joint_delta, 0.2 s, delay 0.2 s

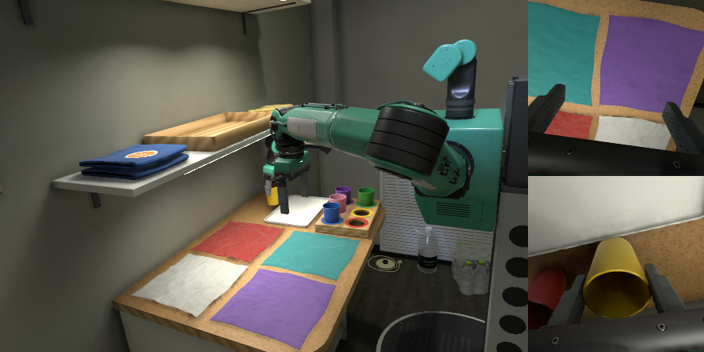R joints 88 15 -86 68 -101 86 -127, 740 -46 93, 17 0 -98, 0 100 0, 63. L joints 0 114 15 124 118 -88 37, 398 404 259, 0 0 -100, 0 100 0, 110. Torso joints 493. Base. Camera -3 1168 601, 52 -80 -30, -85 -51 -10

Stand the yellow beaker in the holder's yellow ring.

R499563499675500523610498 B500500500
